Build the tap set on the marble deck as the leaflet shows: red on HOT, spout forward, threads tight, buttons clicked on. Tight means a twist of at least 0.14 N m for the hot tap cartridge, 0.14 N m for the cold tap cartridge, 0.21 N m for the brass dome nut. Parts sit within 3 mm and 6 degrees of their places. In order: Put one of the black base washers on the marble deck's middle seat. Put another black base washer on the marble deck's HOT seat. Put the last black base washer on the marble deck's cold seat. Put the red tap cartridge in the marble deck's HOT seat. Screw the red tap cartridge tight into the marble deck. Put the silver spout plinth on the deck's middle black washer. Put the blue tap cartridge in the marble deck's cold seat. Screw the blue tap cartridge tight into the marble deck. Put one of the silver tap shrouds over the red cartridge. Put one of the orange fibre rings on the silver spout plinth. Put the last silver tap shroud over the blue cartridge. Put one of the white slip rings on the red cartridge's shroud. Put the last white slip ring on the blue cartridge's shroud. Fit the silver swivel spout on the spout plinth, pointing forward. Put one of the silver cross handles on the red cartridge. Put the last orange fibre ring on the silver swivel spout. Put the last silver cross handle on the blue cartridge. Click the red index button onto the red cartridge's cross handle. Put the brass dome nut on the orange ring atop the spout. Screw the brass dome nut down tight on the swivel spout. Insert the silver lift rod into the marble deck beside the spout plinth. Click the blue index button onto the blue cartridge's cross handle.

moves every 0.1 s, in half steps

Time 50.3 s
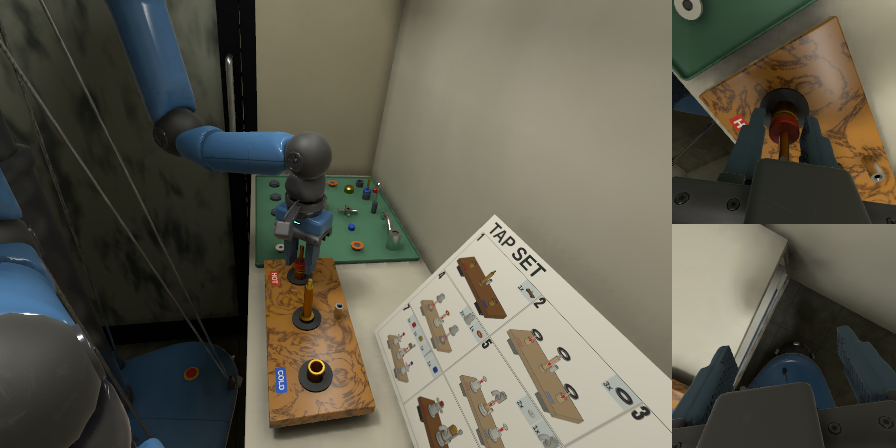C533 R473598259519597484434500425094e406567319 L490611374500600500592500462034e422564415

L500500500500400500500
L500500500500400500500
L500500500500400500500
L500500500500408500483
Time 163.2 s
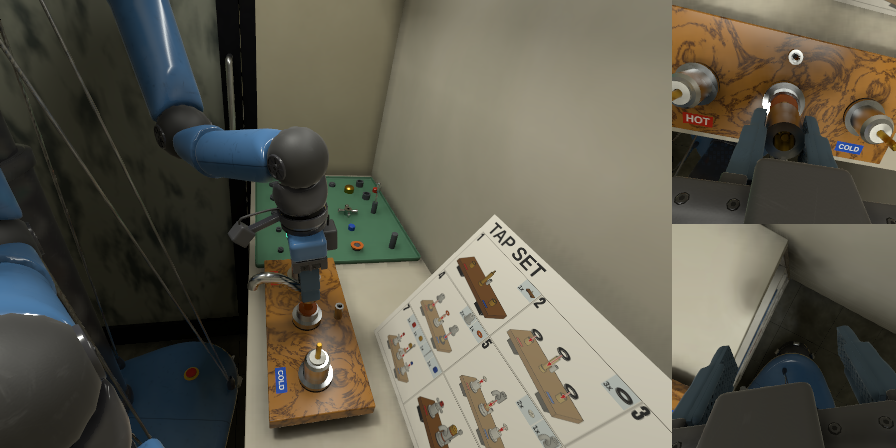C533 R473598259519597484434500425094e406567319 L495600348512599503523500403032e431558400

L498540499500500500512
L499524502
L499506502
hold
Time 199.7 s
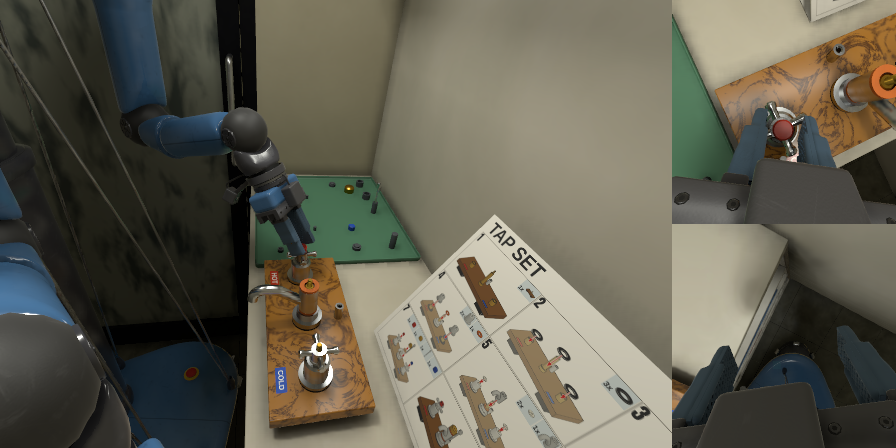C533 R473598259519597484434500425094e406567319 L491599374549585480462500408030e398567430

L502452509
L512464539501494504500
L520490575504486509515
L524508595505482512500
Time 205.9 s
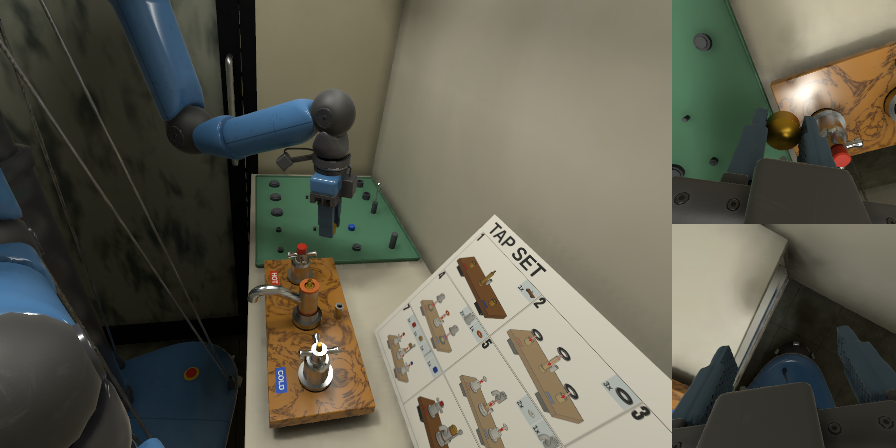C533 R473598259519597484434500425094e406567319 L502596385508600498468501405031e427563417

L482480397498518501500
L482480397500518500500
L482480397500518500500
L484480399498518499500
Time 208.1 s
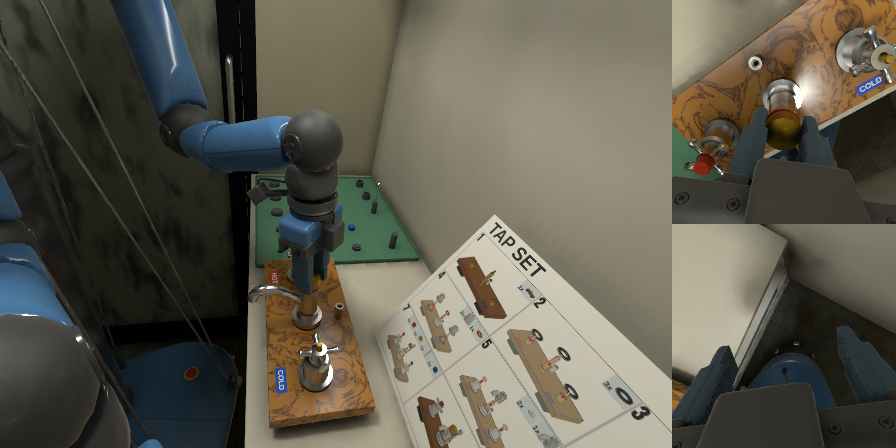C533 R473598259519597484434500425094e406567319 L496595347507600496447500415031e433557400

L499500502500502500500
L499500502501502502500
L498500501504500507500
L497500503509490513500
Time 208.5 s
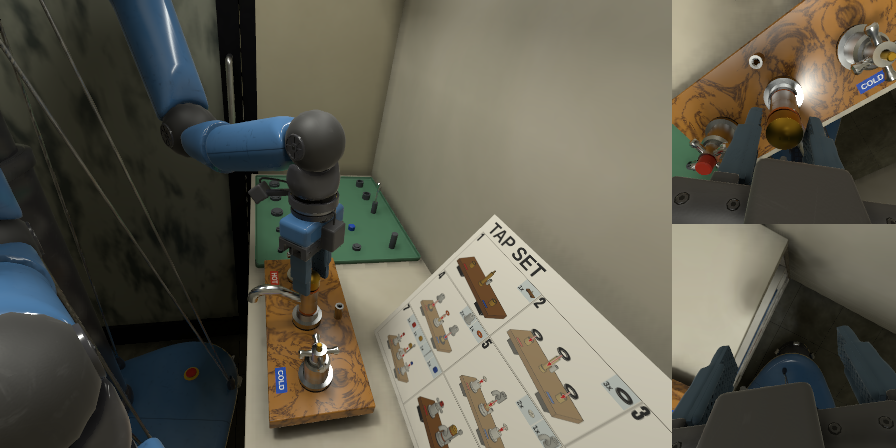C533 R473598259519597484434500425094e406567319 L496595348504600497446500416040e434557400

L498500501505458510500
L498498499501424502500
L498500499500410500500
L499500502500408500500
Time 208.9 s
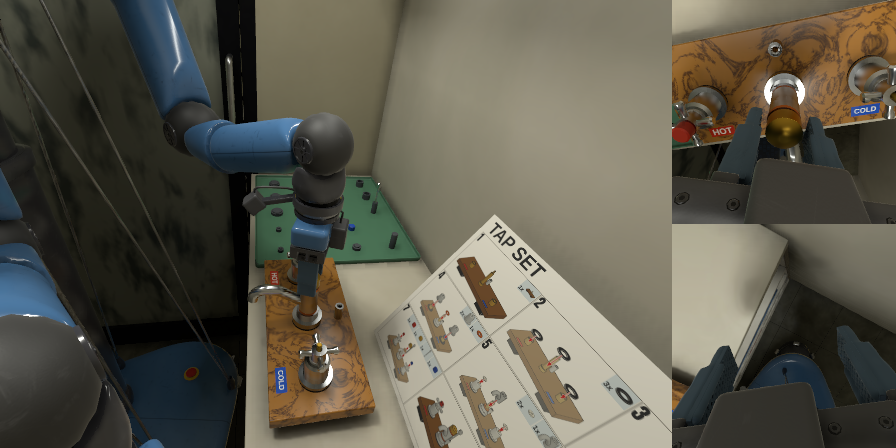C533 R473598259519597484434500425094e406567319 L496596348500600500484500401040e436556398

L499498502500408500500
L500498500500408500500
L501500498500408500500
L500500500500408500500
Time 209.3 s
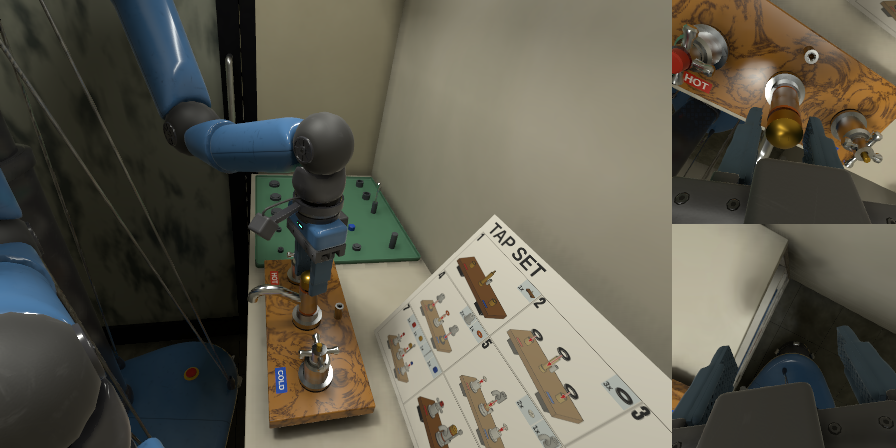C533 R473598259519597484434500425094e406567319 L495595348500600500552500415040e436556398

L500500500500406500500
L500500500500406500500
L500498500500408500500
L499498502501408498500
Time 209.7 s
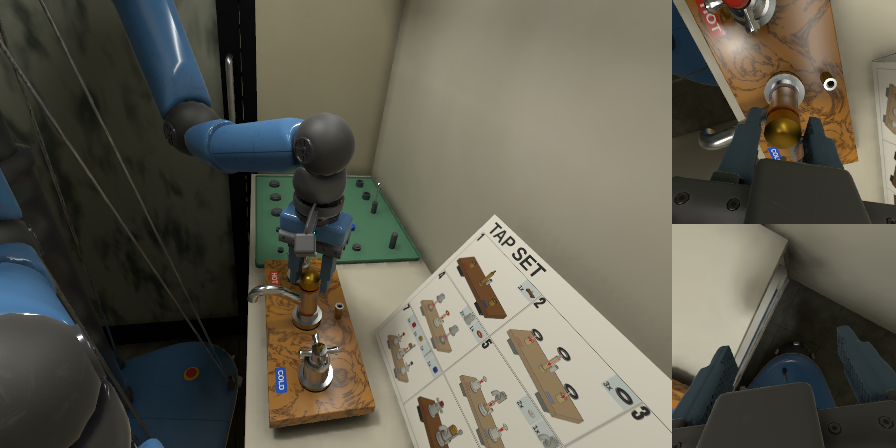C533 R473598259519597484434500425094e406567319 L496595348500600500598500478040e436555398

L500500500501408498500
L498500499500412500483
L498500499500440500500
L500500500500472500500
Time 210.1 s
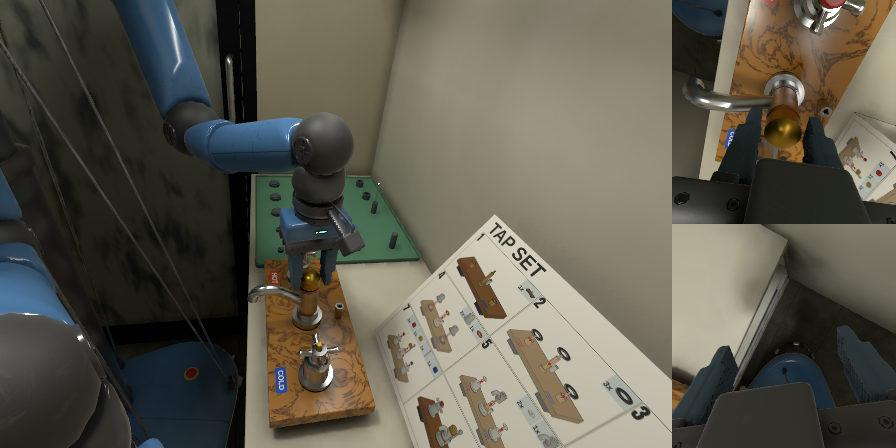C533 R473598259519597484434500425094e406567319 L495595348500600500593500538040e436556398

L500500500500490500500
L500498500500506500500
L500498500500548500500
L500498500500588500500
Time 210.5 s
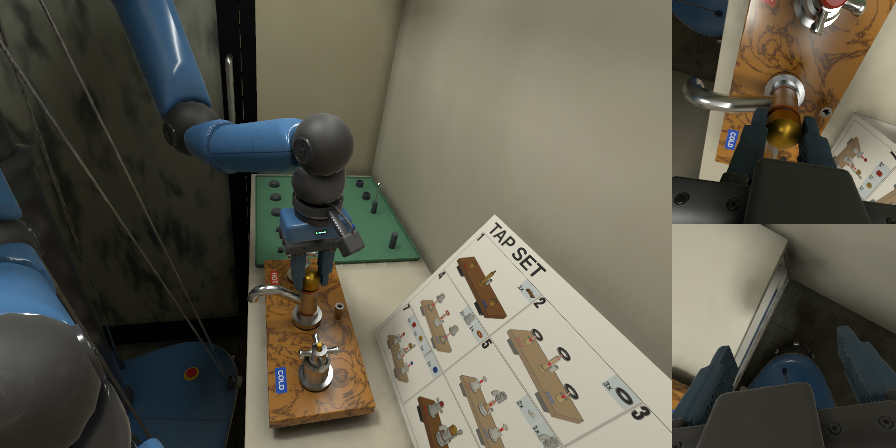C533 R473598259519597484434500425094e406567319 L495596348500600500594500535031e436556398

L500500500500606500500
L500500500500608500500
L500500500500608500500
L500500500500608500500
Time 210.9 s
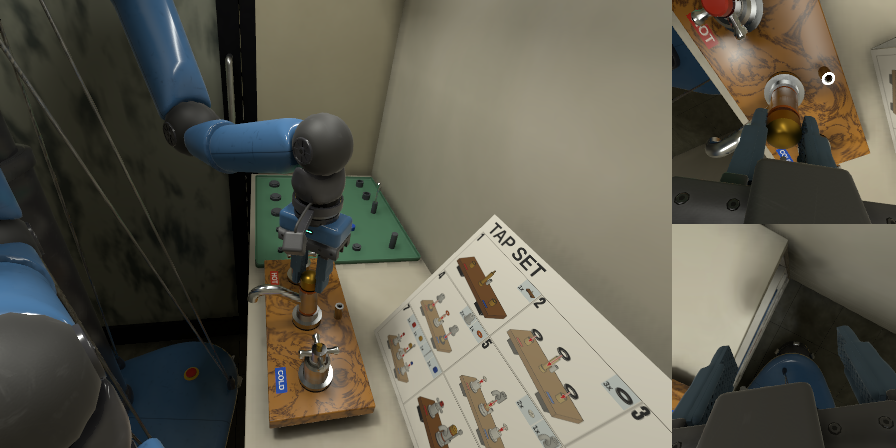C533 R473598259519597484434500425094e406567319 L496596348500600500585500448031e436556398

L499498502500608500500
L499498502500608500500
L499498502500608500500
L498498501500608500500
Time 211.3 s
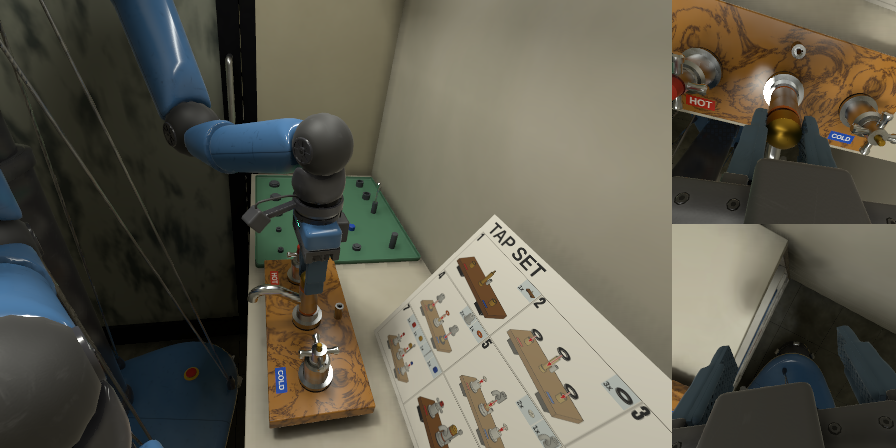C533 R473598259519597484434500425094e406567319 L496596348501600500519500402031e436556399

L498498501502608501500
L499498502502608501500
L499500502500608500500
L499500502502608501500
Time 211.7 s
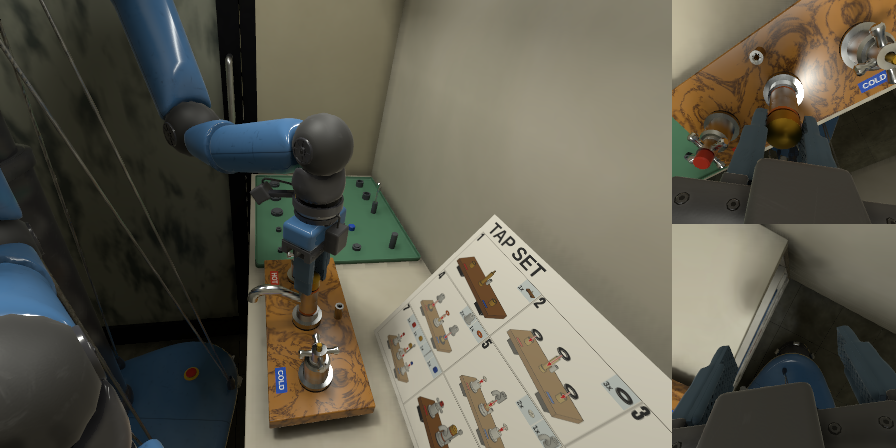C533 R473598259519597484434500425094e406567319 L496596348500600499441500420031e436556398

L499500504502608501500
L499500504500608500500
L499498504502608501500
L499498504502608501500
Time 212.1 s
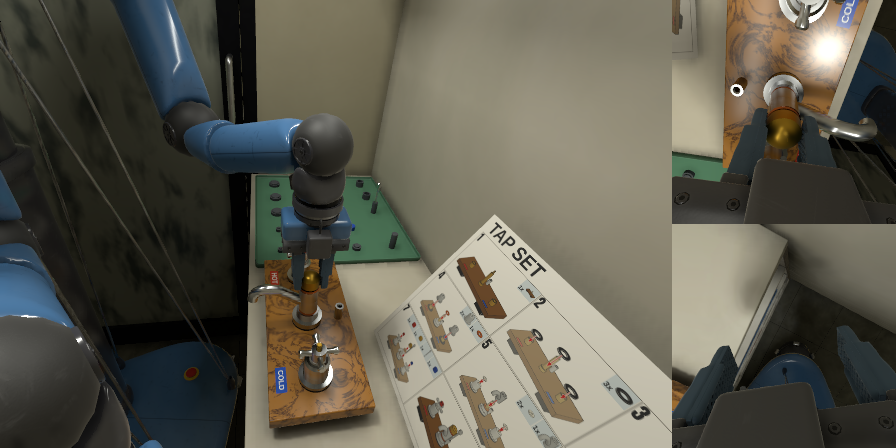C533 R473598259519597484434500425094e406567319 L496596348500600500402500479031e436556398

L499498504500610500500
L501498504500608500500
L501498504500608500500
L501498502500608500500
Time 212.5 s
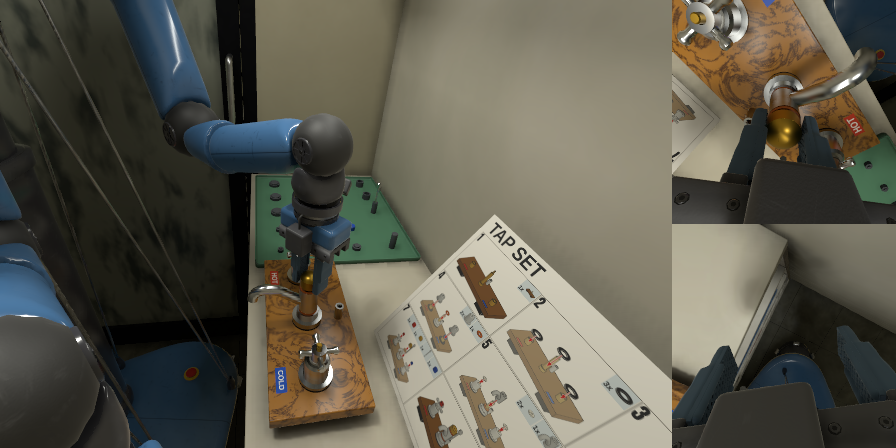C533 R473598259519597484434500425094e406567319 L495596348500600500419500559031e436556398

L501498502500608500500
L501498502500608500500
L501500502500608500500
L501500502500600500500
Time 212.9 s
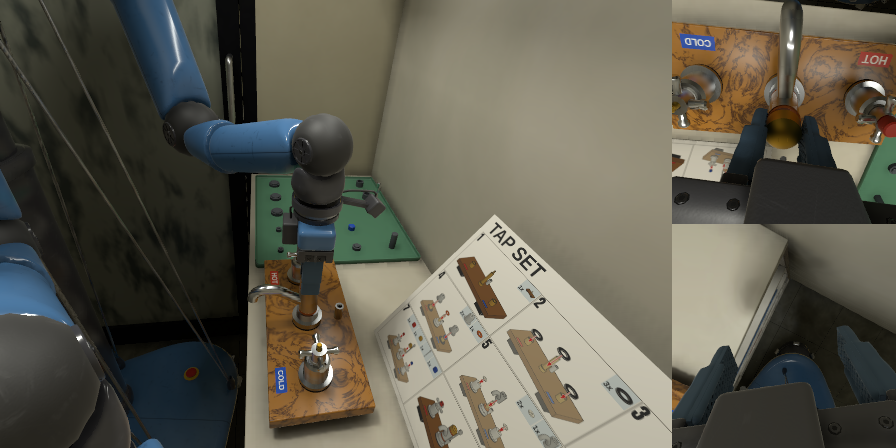C533 R473598259519597484434500425094e406567319 L495596348500600500499500600031e436556398

L501498502500562500500
hold
hold
L501498502500500500500
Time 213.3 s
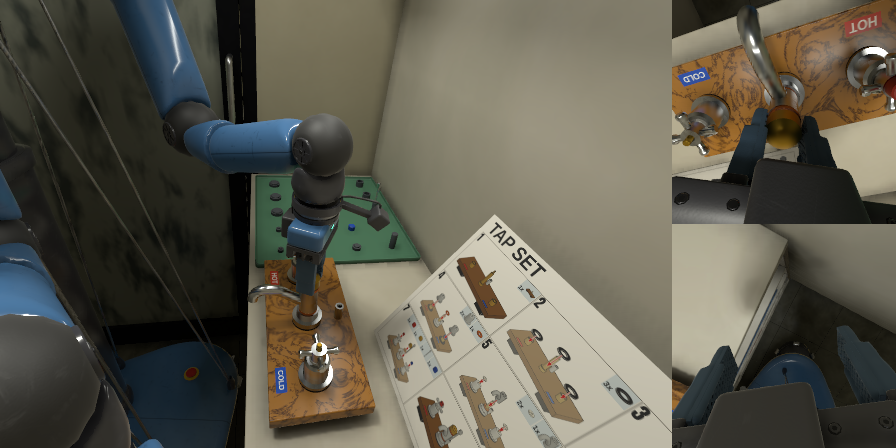C533 R473598259519597484434500425094e406567319 L495596348500600500527500596031e436556399

hold
hold
L501498502500500500510
L501498502500494500509
L501498502500456500500
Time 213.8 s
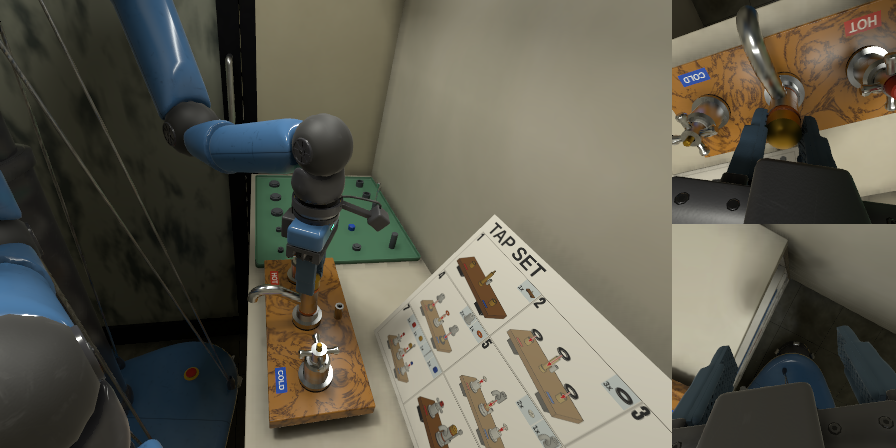C533 R473598259519597484434500425094e406567319 L495596348500600500527500596031e436556399

L501498502500416500500
L502498501500400500500
L500500500500400500500
L500500500500400500500
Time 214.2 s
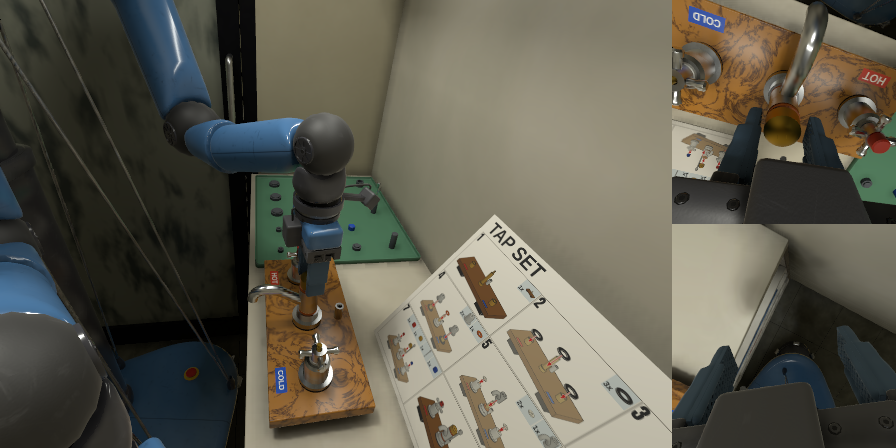C533 R473598259519597484434500425094e406567319 L496596348500600500467500594040e436556399

L498500499500400500500
L498500499500400500500
L500500500500402500500
L500498500500402500500
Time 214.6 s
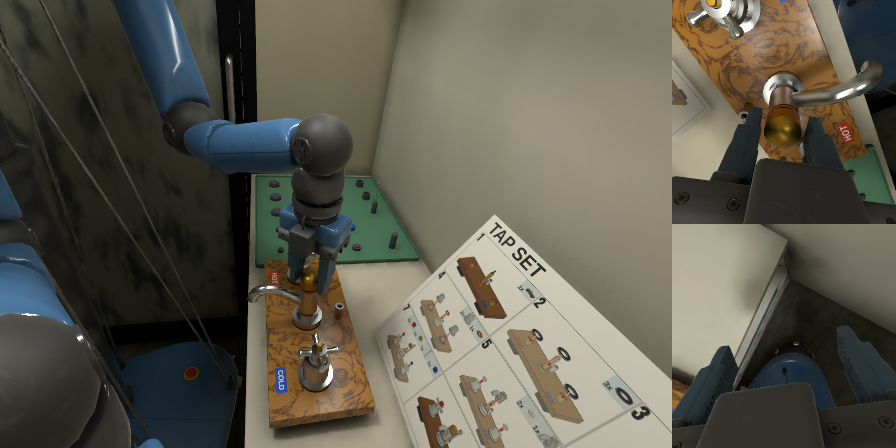C533 R473598259519597484434500425094e406567319 L495596348500600500411500545040e436556399

L500498500500400500500
L500500500500400500500
L500500500500400500500
L500500500500402500500
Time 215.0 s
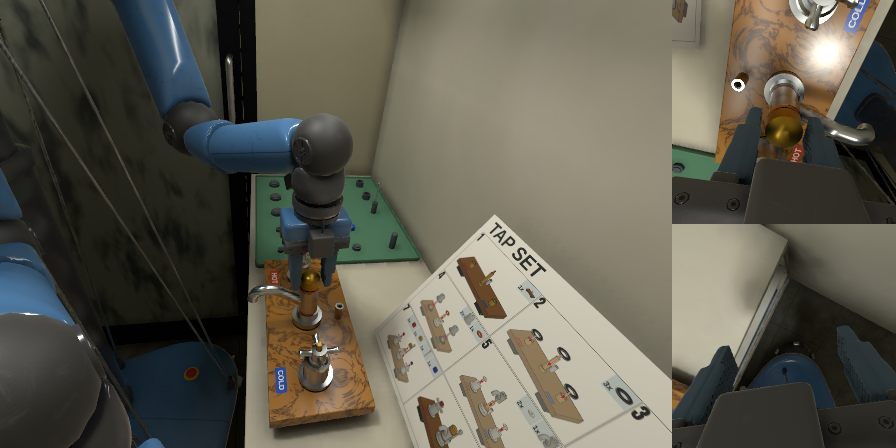C533 R473598259519597484434500425094e406567319 L496596348500600500404500471040e436556399

L500500500500402500500
L500500500500400500500
L500498500500400500500
L500498500500400500500
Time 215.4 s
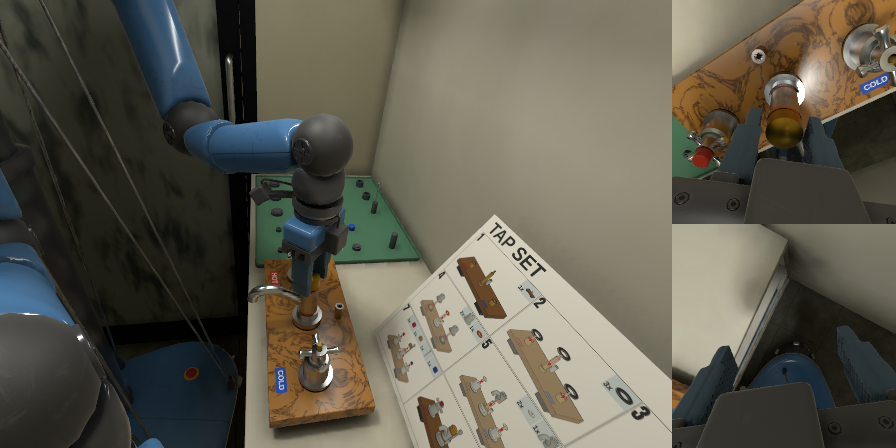C533 R473598259519597484434500425094e406567319 L496596348500600500460500408040e436556398

L500500500500400500500
L499500502500402500500
L499500502500402500500
L498500499500400500500
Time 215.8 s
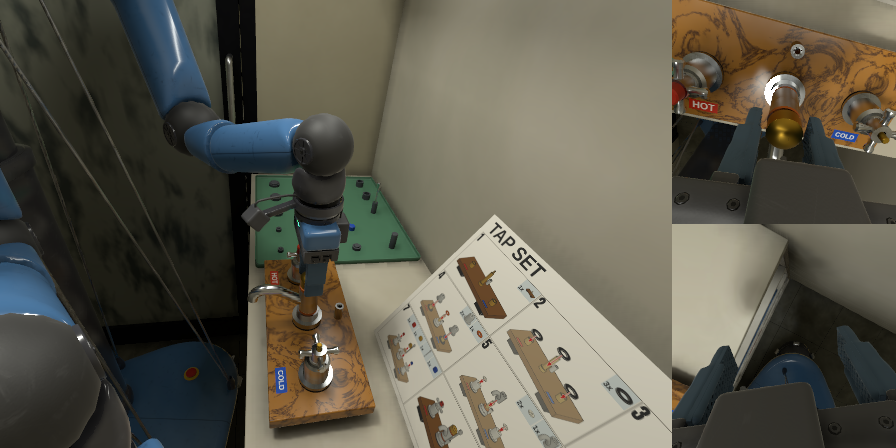C533 R473598259519597484434500425094e406567319 L496596348500600500534500406040e436556398

L498500499500400500500
L500498500500402500500
L500498500500402500500
L500500500500400500500
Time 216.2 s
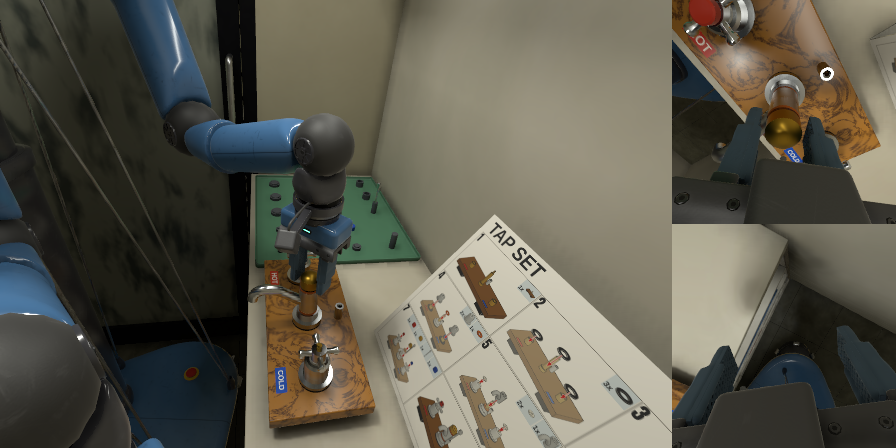C533 R473598259519597484434500425094e406567319 L496596348500600500585500448040e436555398

L500500500501400498500
L500500500501400498500
L500500500498406499483
L499500502500436500500
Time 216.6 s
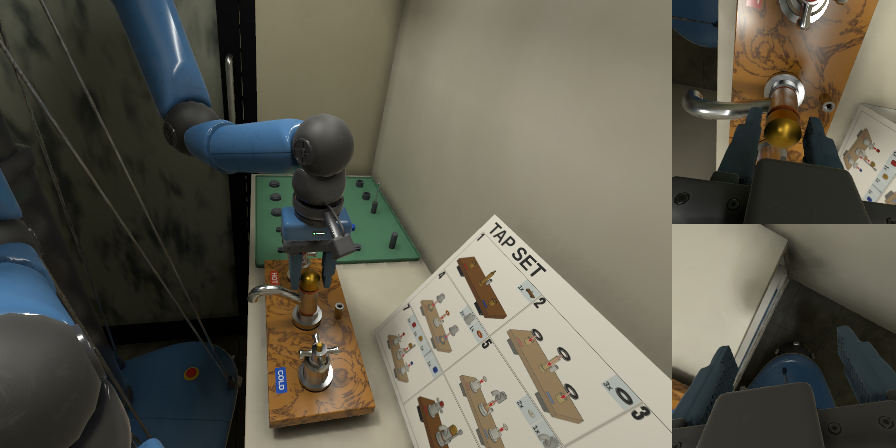C533 R473598259519597484434500425094e406567319 L496596348500600500596500529040e436556398

L499498502500470500500
hold
L500500500500508500500
L502500501500548500500
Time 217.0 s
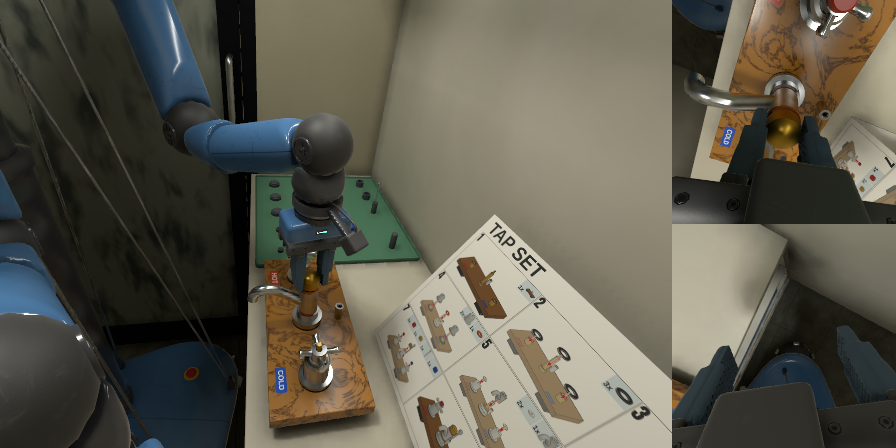C533 R473598259519597484434500425094e406567319 L495596348500600500592500539031e436556398

L500500500500588500500
L500500500500604500500
L500500500500608500490
L500500500500608500500
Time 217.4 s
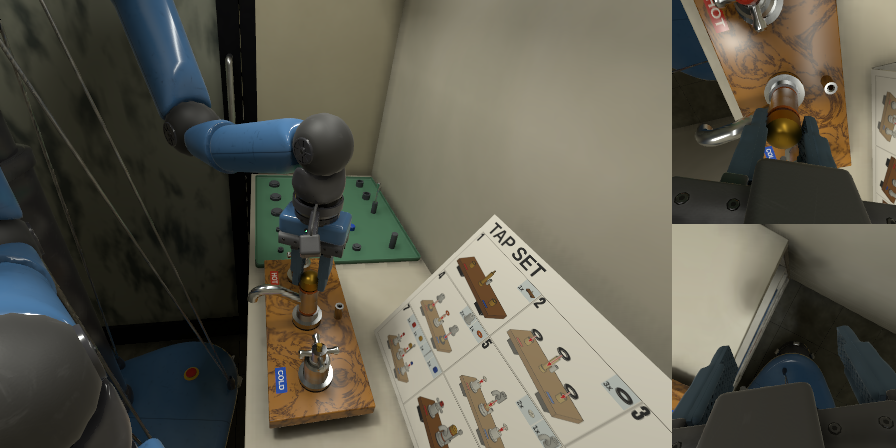C533 R473598259519597484434500425094e406567319 L496596348500600500594500467031e436556398

L500500500500608500500
L500500500500608500500
L498500499500608500500
L498500501500608500500
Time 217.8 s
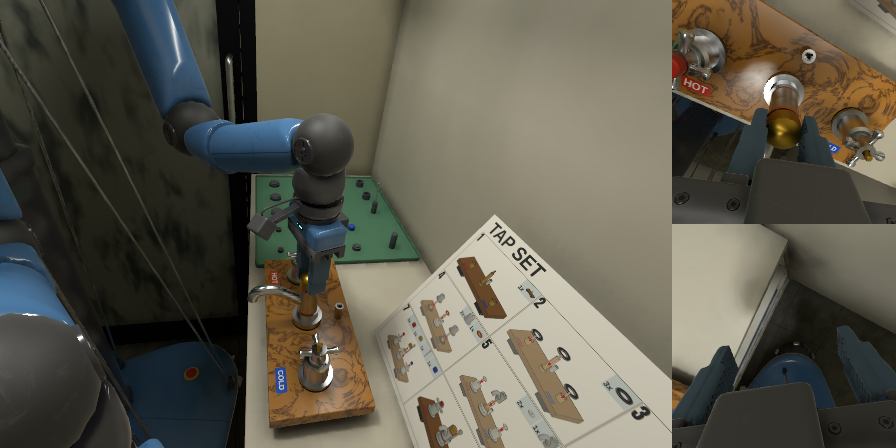C533 R473598259519597484434500425094e406567319 L496596348500600500539500408031e436556398

L498500501500608500500
L498500501500610500500
L498500501500610500500
L498500501500608500500
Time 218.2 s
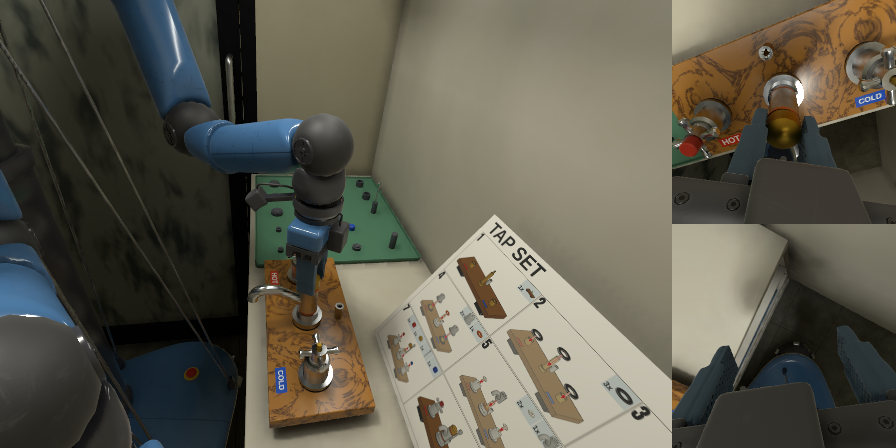C533 R473598259519597484434500425094e406567319 L496596348501600500458500409031e436556398

L497500503502608501500
L499500504502608501500
L499500504500608500500
L499500504500608500500
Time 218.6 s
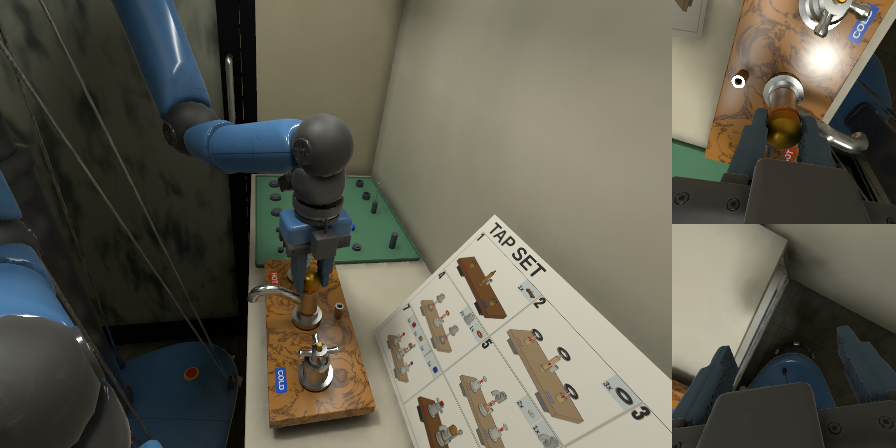C533 R473598259519597484434500425094e406567319 L496596348500600500408500460031e436556398

L499500504502608501500
L499500504502608501500
L501500504500608500500
L501500504500608500500
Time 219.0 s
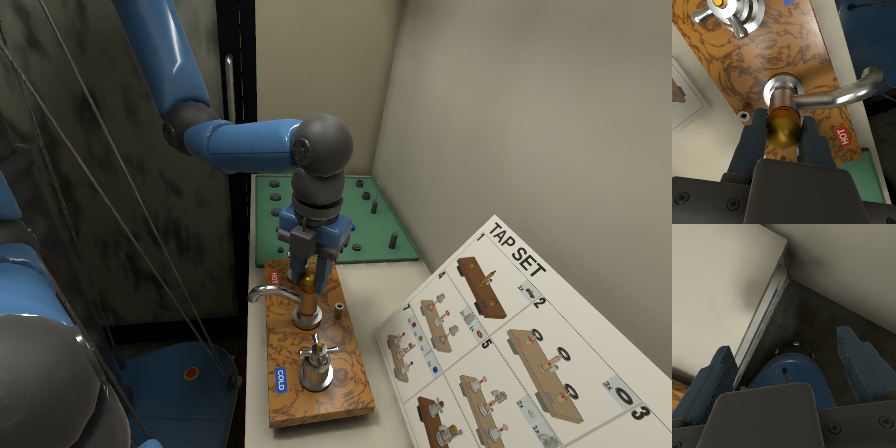C533 R473598259519597484434500425094e406567319 L495596348500600500409500541031e436556398

L501500504502608501500
L501500504500608500500
L501500502500608500500
L501500502500608500500
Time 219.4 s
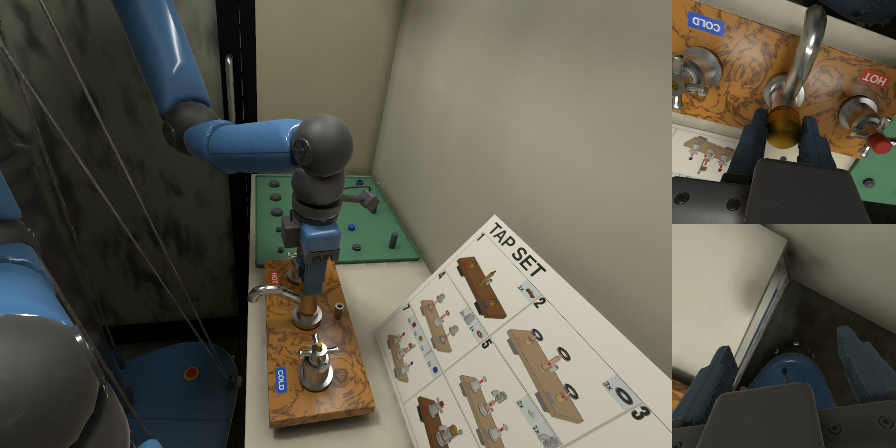C533 R473598259519597484434500425094e406567319 L495596348500600500479500598031e436556398

L501500502500600500500
L501500502500562500500
hold
hold
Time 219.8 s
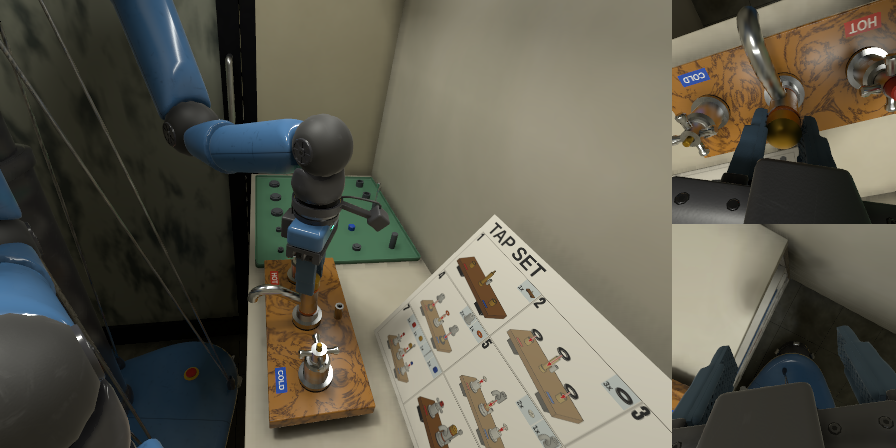C533 R473598259519597484434500425094e406567319 L495596348500600500527500596031e436556398

hold
L502500501500500500510
L502500501500494500509
L502500501500458500500
L502500501500418500500
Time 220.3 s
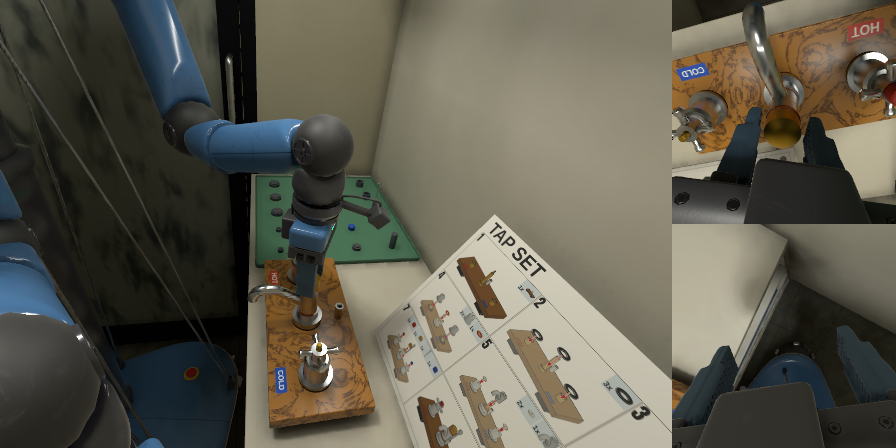C533 R473598259519597484434500425094e406567319 L495596348500600500514500599041e436556398

L500500500501402498500
L500500500501400498500
L498500499500400500500
L499498502500400500500
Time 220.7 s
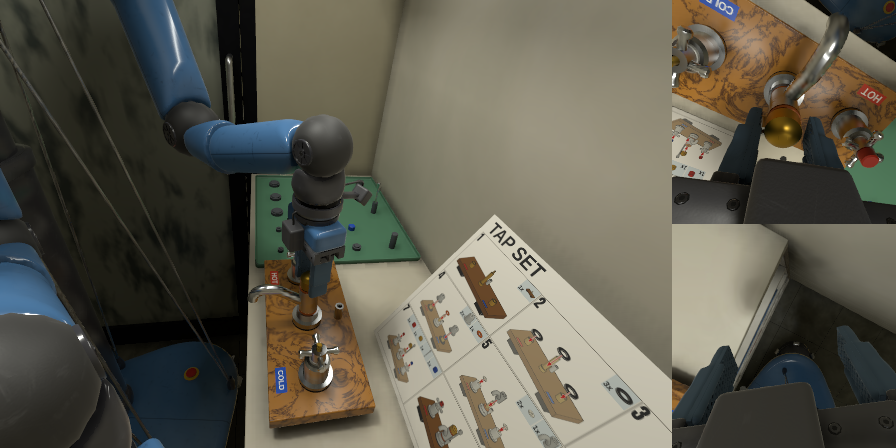C533 R473598259519597484434500425094e406567319 L495596348500600500442500581040e436556398

L499498502500400500500
L500500500500400500500
L500500500500402500500
L500500500500402500500
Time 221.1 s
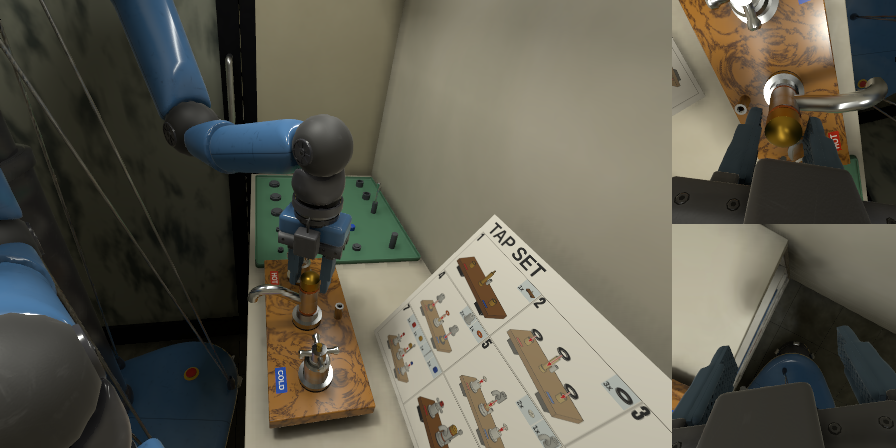C533 R473598259519597484434500425094e406567319 L496596348500600500402500518040e436556398

L500500500500400500500
L500500500500400500500
L500498500500400500500
L500498500500400500500
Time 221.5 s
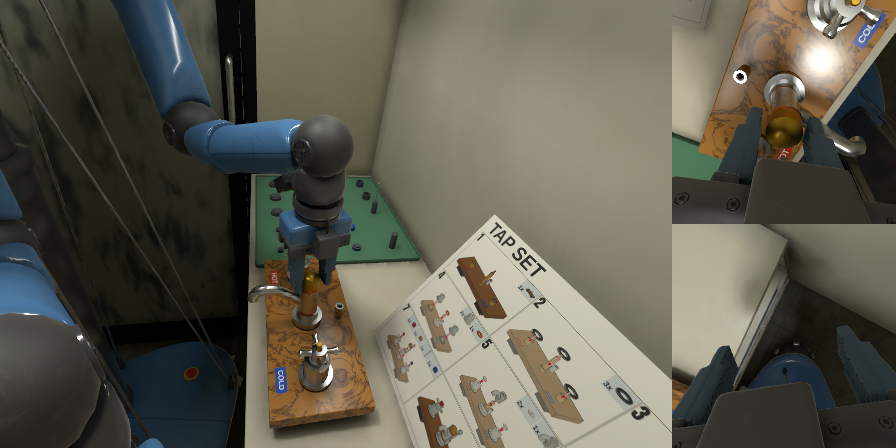C533 R473598259519597484434500425094e406567319 L496596348500600500417500445040e436556398

L500500500500402500500
L498500499500402500500
L498500499500400500500
L500500500500400500500
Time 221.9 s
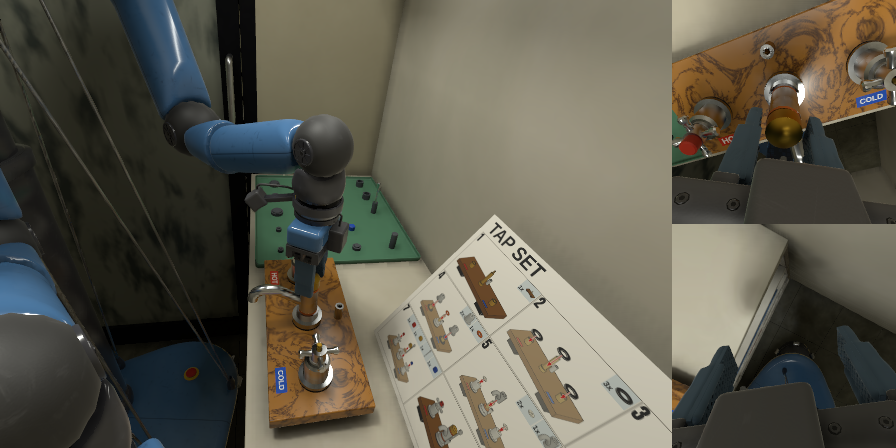C533 R473598259519597484434500425094e406567319 L495596348500600500469500405040e436556398

L500500500500400500500
L500498500500402500500
L499498502500402500500
L499500502501400498500
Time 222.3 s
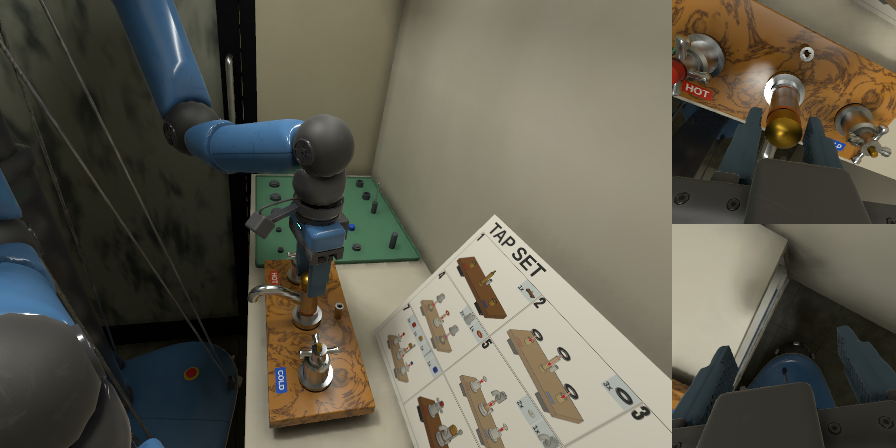C533 R473598259519597484434500425094e406567319 L496596348500600500551500414040e436556398

L500500500501400498500
L500500500500400500500
L500500500500400500500
L500500500500402500500
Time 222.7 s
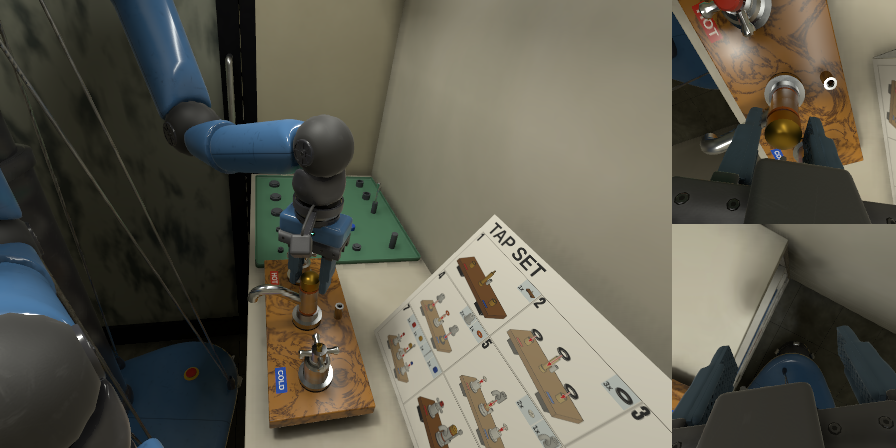C533 R473598259519597484434500425094e406567319 L496596348500600500597500474040e436556398

L500498500500402500500
L500498500500406500483
L500500500501436498500
L500500500501470498500
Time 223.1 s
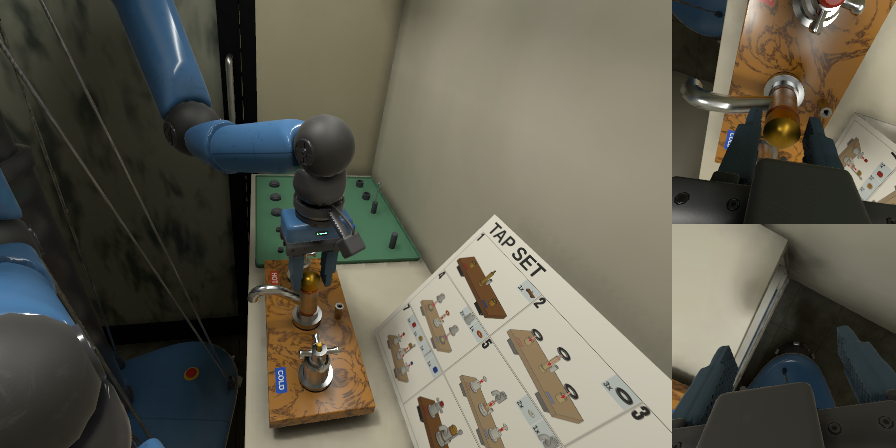C533 R473598259519597484434500425094e406567319 L496596348500600500593500538040e436556398

L498500499500490500500
L498500499500506500500
L500500500500548500500
L499500502500588500500
